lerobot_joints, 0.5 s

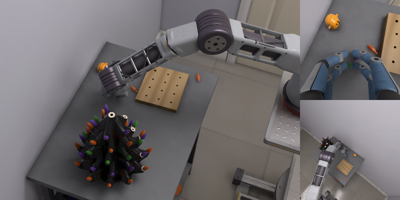R joints -25 62 69 -36 58 -153, 975 174 38, 17 -47 -86, -94 -35 0, 8, tips 18 -11 146, 18 12 146, -18 14 146, -18 -13 147. Torso joints 385. Camera 486 1271 1545, 18 -58 -79, -93 -35 4
{"j1.pos": -24.6, "j2.pos": 61.9, "j3.pos": 68.9, "j4.pos": -36.4, "j5.pos": 57.7, "j6.pos": -153.5, "grip.pos": 6, "thumb_x.pos": 18.4, "thumb_y.pos": -11.3, "thumb_z.pos": 146.2, "index_x.pos": 18.4, "index_y.pos": 12.2, "index_z.pos": 146.2, "middle_x.pos": -18.4, "middle_y.pos": 13.7, "middle_z.pos": 146.5, "ring_x.pos": -18.4, "ring_y.pos": -13.1, "ring_z.pos": 146.7, "t1.pos": 385.4}

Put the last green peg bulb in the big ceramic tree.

{"j1.pos": -24.6, "j2.pos": 61.9, "j3.pos": 68.9, "j4.pos": -36.4, "j5.pos": 57.7, "j6.pos": -153.5, "grip.pos": 0, "thumb_x.pos": 18.4, "thumb_y.pos": -3.5, "thumb_z.pos": 146.5, "index_x.pos": 18.4, "index_y.pos": 3.8, "index_z.pos": 146.6, "middle_x.pos": -18.4, "middle_y.pos": 14.7, "middle_z.pos": 146.5, "ring_x.pos": -18.4, "ring_y.pos": -14.1, "ring_z.pos": 146.7, "t1.pos": 385.4}
